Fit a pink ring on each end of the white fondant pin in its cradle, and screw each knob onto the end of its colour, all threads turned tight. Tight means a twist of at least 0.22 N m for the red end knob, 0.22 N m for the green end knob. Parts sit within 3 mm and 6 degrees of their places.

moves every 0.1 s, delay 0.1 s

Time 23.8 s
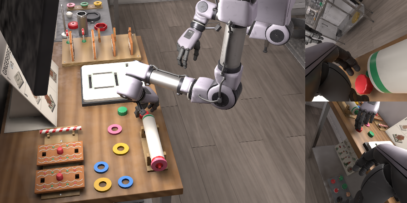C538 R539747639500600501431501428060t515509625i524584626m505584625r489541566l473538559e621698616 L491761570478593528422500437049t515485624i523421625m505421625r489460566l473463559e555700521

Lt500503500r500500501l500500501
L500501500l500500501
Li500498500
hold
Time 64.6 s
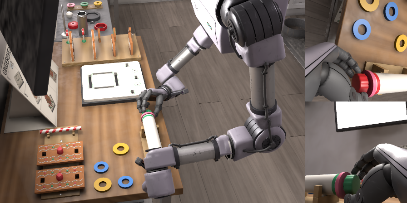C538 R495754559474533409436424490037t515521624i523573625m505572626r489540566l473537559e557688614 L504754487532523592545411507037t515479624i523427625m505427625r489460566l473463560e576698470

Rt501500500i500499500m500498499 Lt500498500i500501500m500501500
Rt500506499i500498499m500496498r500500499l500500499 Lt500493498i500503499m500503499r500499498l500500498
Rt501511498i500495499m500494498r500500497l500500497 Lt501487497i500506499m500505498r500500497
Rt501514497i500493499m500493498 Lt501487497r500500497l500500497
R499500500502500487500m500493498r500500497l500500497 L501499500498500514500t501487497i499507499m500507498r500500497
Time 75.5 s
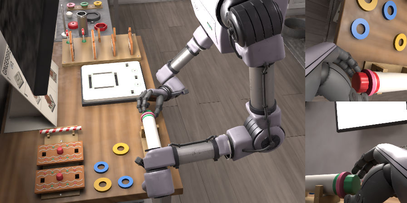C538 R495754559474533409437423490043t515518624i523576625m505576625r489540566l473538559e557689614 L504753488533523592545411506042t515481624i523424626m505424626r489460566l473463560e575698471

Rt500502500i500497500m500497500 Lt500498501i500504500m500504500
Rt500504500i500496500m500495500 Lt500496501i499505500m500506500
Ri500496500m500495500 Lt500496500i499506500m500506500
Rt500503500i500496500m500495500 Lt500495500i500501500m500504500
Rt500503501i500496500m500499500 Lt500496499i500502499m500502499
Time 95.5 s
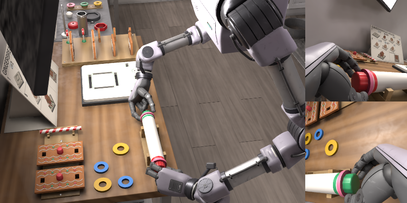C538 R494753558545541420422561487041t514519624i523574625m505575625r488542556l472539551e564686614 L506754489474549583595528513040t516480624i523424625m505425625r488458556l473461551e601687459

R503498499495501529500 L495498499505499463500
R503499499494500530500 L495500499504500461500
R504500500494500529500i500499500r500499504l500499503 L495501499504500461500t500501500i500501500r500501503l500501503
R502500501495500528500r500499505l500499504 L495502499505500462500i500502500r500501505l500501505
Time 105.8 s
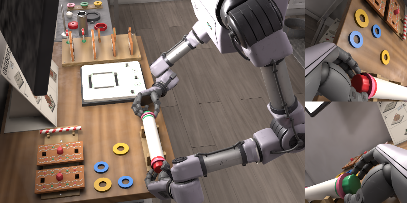C538 R495753559507525403405473486037t515521624i523572625m505572625r489540566l473538559e559685619 L504754488504519598570429511035t515479624i523428625m505429626r489460566l473462559e592693464

Rt500505500i500500499m500499500 Lt500501500i499506500m500501499
R501501500t501516496i500493498m500493497r500500499l500500499 Lt501489497i500504498m500506497r500500499l500500499
Rt503532488i499485495m500485493r500500497l500500497 Lt503472491i499511496m500513494r500500497l500500498
Rt504540482i498478493m500478490 Lt504461485i499517494m500519492l500500497
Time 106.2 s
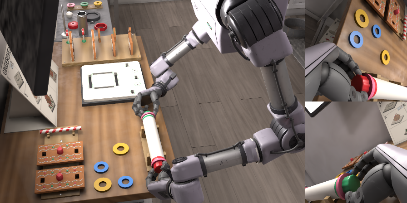C538 R495753559508525403405473486031t515525625i523571625m505571626r489540565l473538559e559685619 L504754488504519598570429511031t515478625i522432625m505431626r489460566l473462559e592693464

R500500500500500499500t504538483r500500497 L500500500500500502500t503469489i499514496m500515494r500500497
R499500500501500492500t504539482i498476492m500476490r500500497l500500498 L500500500499500509500t503469489i499515496m500516494r500500497l500500498
R499500499503499484500l500500498 L501499500498500515500t503467488i499516495m500517493l500500498
R499500499503500481500t503532487i498480494m500480492r500500497l500500498 L501499501497500518500t503464485i499518494m500519492r500500497l500500498
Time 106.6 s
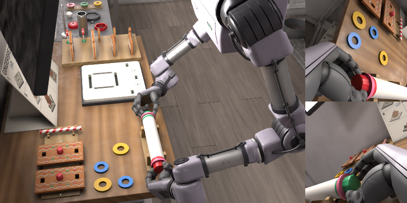C538 R495753558510525404403481485029t515526624i522569625m505570625r489540561l473538556e559685619 L504753488502520598576436511029t516476624i522432625m505431625r489460561l473462556e593692464

R500501499503500481500i499481494r500501497l500501498 L501499501497500519500t503466487l500500498
R500501499503500481500t505537484i498480494m500479491l500501498 L501499501497500519500t502470490i499515496m500516494r500499497l500499498
R500501499504500481500t506541481i498479493m500477490r500501498l500501498 L502500501497500519500t502466487i499518494m500518492r500499497l500499498
R500501499504500481500t507542481r500501498l500501498 L502500502498500520500t502462484i498520493m500520491l500499498
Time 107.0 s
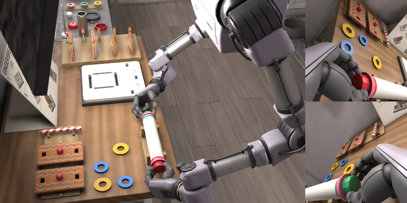C538 R494753558517525405402509485029t513525624i522568625m505569625r488541558l473539553e563682622 L504753488496524597590459513028t517475624i522432625m505431625r488459558l473462553e596690462

R500501499504500482500 L501499502498499518500t501459481i498522492m500522490r500499498l500499498
R501502500502500488500t510542481r500501499l500501499 L500499501498499511500m500521491
Lt498460482i498523492r500498499l500499499
Rt513542481i498482494r500501500l500501499 L500500501
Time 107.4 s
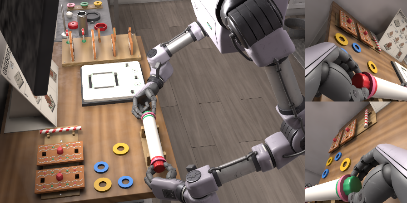C538 R494753558522524405405529486029t509525624i522566624m505570625r488542556l472540551e565680623 L504753488491526596596478515027t520474624i522431625m505432625r488458556l472460551e597689459

hold
Rt510531489i499487496m500484494 Lt498471490i499517495m500516494
Rt502510498i500496499m500495499 L500500501500500500500t499491498i500505499m500505499
R502502499500499501500t499500500i500501500m500501500r500499500l500499501 L500500501501500497500t500501500i500499500m500499500
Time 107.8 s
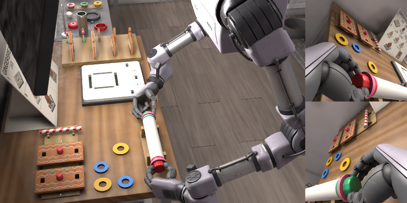C538 R494753558522524405405528486029t510524624i522566624m505570625r488543556l472540551e565680623 L504753488491526596596478515028t520474624i522431626m505431626r488457555l472460551e597689459

R503502499500499504500t499500500 L500500501502500491500r500501500
R503502500499500506500t500500499i500501500m500501500 L499500501503500484500t499500500
R503502500498500510500 L499500501504500475500t499500500i500499500m500500499
R503501500498499514500t500497500i500502500m500503500 L498501500505500468500t500502500i500497500m500498500
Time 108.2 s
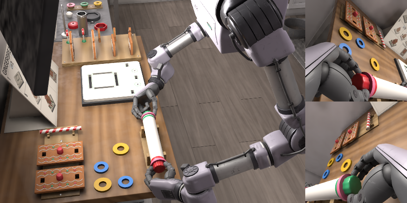C538 R494753558520525405403521485034t510522624i522569625m505572625r488542556l472540552e565681622 L504753488496523597591461514033t520477624i523429626m505429626r488458555l472460551e597690461

R502501500497499516500t502492500i501507500m500507500r500499503l500499502 L498502499505500465500t499507500i501494500m500494500r500501503l500501503
R501501500497500515500t504494500i501509500m500508499r500499505l500499504 L498502498504500467500t497507500m500493500r500502506l501502505
R501501500498500509500t504497500i501508500m500504499r500499505l500498505 L499501498502500479500t496504500i500498500m500497500r500503506l501502506
R500500500t503501500i500502500m500499500r500499506l500499505 Lt497500500r500501506l500501505
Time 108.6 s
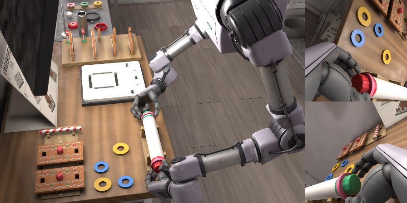C538 R495754558515526404401499485048t512516624i523578625m505579625r488541560l473538554e562682621 L504754488505517599563423510045t518483624i523424626m505423626r489459560l473462555e591693464

Rt502502501i500498501m500497501r500499505l500499504 Lr500500505
Ri500496501 Ll500500502
Rt501502500i500499500m500499500r500500502 Lt499498500i500503499m500503499r500500502
Rt500505500i500497500m500496500 Lt499495500i499507499m500506499
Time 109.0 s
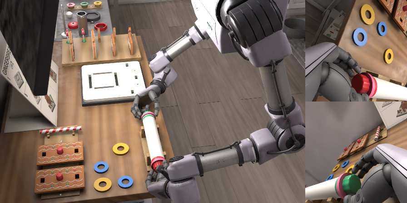C538 R495754558515525404401499484044t515518625i523577626m505576626r489540565l473537559e562683621 L504754488505516598561421510043t516483624i523424626m505424626r489460565l473462559e590693465

Rt500508500i499494500m500493500 Lt500491500i499509500m500509500
Rt500510500i499491500m500490500 Lt500489500i499510500m500511500
Rt500511500i499489500m500489500 Lt500495500i500503500m500504500
Rt500501499i500498499m500498499 Lt502484496i500506498m500507497r500500499l500500499
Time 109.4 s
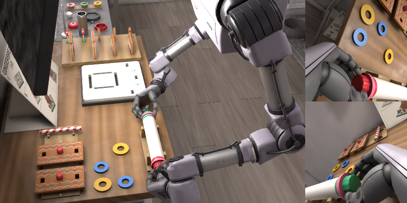C538 R495754558515525404401499484033t515524625i523571626m505571626r489540566l473537559e562683621 L504754488505517598561422510031t515478625i522432626m505431626r489460566l473462559e590694465

Rt502518495i499491498m500492496r500500498l500501499 Lt504468488i499513495m500514493r500500497l500500497
Rt504534486i499484494m500485492r500500497l500500498 Lt505458481i498520493m500519490
R501500500501500498500t505542481i498478493m500479491l500500497 L500500500500500502500t505460482r500500497
R500500500502500490500r500500497 L501500501499500510500t505459482i498522493m500522491r500500497l500500498
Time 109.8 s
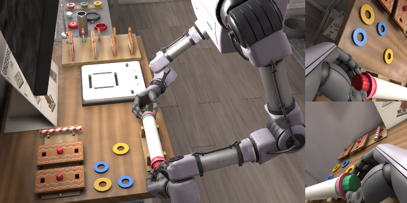C538 R495754558515525404401499484030t514525624i523570625m505570625r489540564l473538558e562683621 L504753488505516598562422510028t515475624i522432625m505431625r489460563l473462556e590694465

R499500500503500482500t506541482i498477493m500478491r500500497l500500498 L501499501497500518500l500500498
R499500500503500478500t508541481l500500498 L501499501497500522500i498523492r500500497l500500498
R500501499504500477500i498479493r500500497l500500498 L501499502497500523500t501460482r500499497l500499498
R500501499504500477500 L501499502496500523500
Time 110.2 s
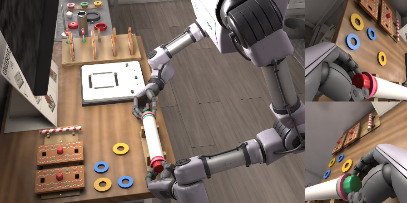C538 R494753558522524406405529485029t509525624i522567625m505570625r489540560l473537555e565681622 L504753488500521598582444512027t522474624i522431625m505433625r489460559l473462554e595691463

R501502499504500477500t513543480i499482494r500501497l500501498 L501499503496499523500t496460482r500499498l500499498
R501502499504500476500 L501499503496499524500
R502502499504499478500t518544480r500501498l500501498 L502500503497500522500t493461482r500499498l500499498
R502502499503499485500 L501500503498500514500
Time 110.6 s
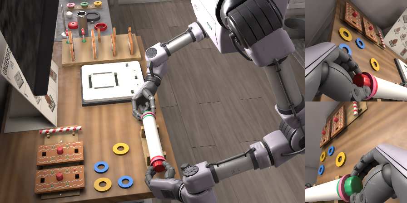C538 R494753558528521406417554487028t505525623i522566624m505570625r488541557l473538553e566681621 L504753488494525597594469514026t525473623i522431625m505432626r488459557l473461552e597690461

L500500503499499506500t489462483m500521490r500499499l500499499
Rt519544479i499484495r500502499l500501499
R504502499
Rt514533489i499489497m500484494r500501500 Lt493473490i499514496m500516493
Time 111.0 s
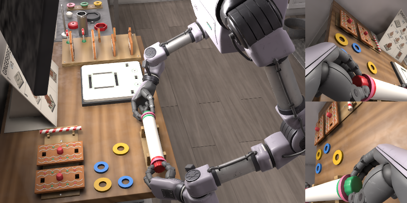C538 R493753558530520407421560488029t509524624i522566624m505569625r488542556l472539551e565682620 L504752488491525597596476515024t523472623i522435625m505432626r488458556l472460551e597689459

Rt503510498i500496499m500495499r500499501 Lt497492498i500504499m500505498
Rt498500500i500500499m500500501r500498501l500499501 Lt500501500i500499500m500499500
Rt498500500i500501500m500501500
Rt499500499 Lt499501500i500500499
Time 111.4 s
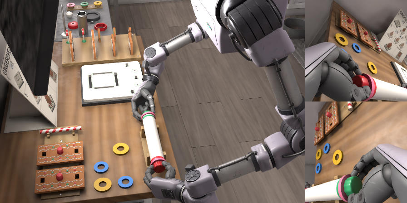C538 R493753557530520407421561488032t508522624i522567624m505571626r488541557l473539552e565682620 L504753488491525596596477515027t525473623i522432625m505430626r488458556l472460551e597690459

Rt500500499i500501500m500501499 Lm500499500
Rt500497499i500503500m500503499 Lt498503500i500498500m500497500
Rt503493500i501508501m500507500r500499503l500499502 Lt495508501i501493501m500493500r500501503l500501503
Rt505491500i501514501m500509500r500499505l500499505 L502501501t491513501i501488501m500491499r500502506l501502505
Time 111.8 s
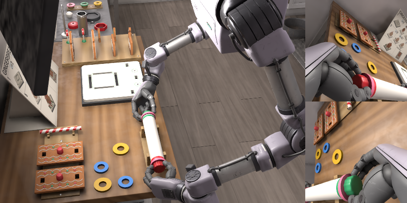C538 R494753557530520407422561488037t508520623i523570624m505573625r488541557l473539552e565682620 L504753489491525596596477515032t524476623i523430625m505428626r488458556l472460551e597690460

Rt505495501i501514501r500499506 Lt492509501i501489500m500495499r500502508l501502506
Rt504499500i501506500m500502500r500500505l500500505 Lt495504501i500496500l500501505
Ri500499500m500499500r500500504 Lt498500500i500501500r500500504
R500500501t502501500i500495500m500498500 L500500499t500499500l500500502
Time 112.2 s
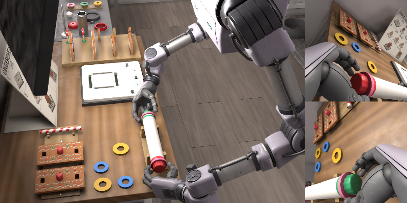C538 R494753557531520407422562488053t514514624i524583625m505580625r489540564l473538558e566682619 L504753489491525596596477515050t515486625i524420625m505421625r489460564l473462558e597690460

R499500503i500496500 L500500497t500499500
R499499507i500497500r500500501 L501499493r500500501l500500501
R498496511 L502496489
R498491513 L502491487
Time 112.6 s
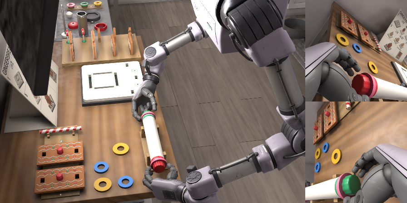C538 R494753559531520407422562488049t515515624i523579625m505579625r489540566l473538559e565682621 L505753487491525596596477515048t515485625i523422625m505421625r489460566l473462559e597689458

R498485514 L502485486
R498479515 L502479486
R498471515 L502470486
R498466513 L502466487
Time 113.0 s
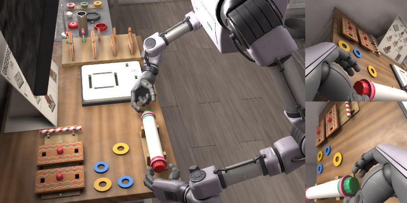C538 R493745566531520407422562488049t515515624i523578625m505579625r489540566l473538559e563675631 L506745480491525596596477515048t515485625i523422625m505421625r489460566l473462559e601686450

R498470509 L502470490
R499477506 L501478493
R500487503 L501488497
L500496500
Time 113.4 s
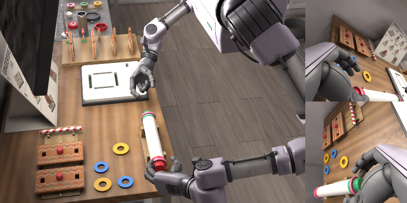C538 R492733570531521407422562488049t515515624i523578625m505579625r489540566l473538559e557660647 L506733476491525596596477515048t515485625i523422625m505421625r489460566l473462559e606678439

R500500500
hold
hold
hold
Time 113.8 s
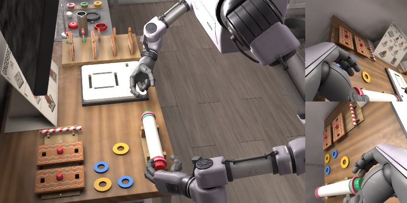C538 R492733570531520407422562488049t515515624i523578625m505579625r489540566l473538559e556660647 L506733477491525596596477515048t515485625i523422625m505421625r489460566l473462559e606678439

hold
hold
hold
hold
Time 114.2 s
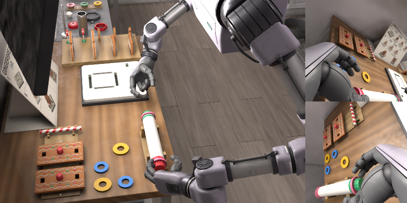C538 R492733570531520407422562488049t515515624i523578625m505579625r489540566l473538559e556660647 L506733477491525596596477515048t515485625i523422625m505421625r489460566l473462559e606678439

hold
hold
hold
hold
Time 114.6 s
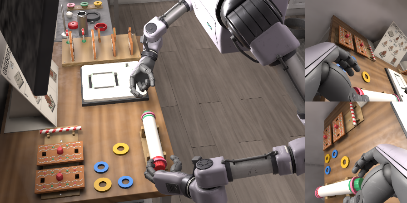C538 R492733570531520407422562488049t515515624i523578625m505579625r489540566l473538559e556660647 L506733477491525596596477515048t515485625i523422625m505421625r489460566l473462559e606678439

done
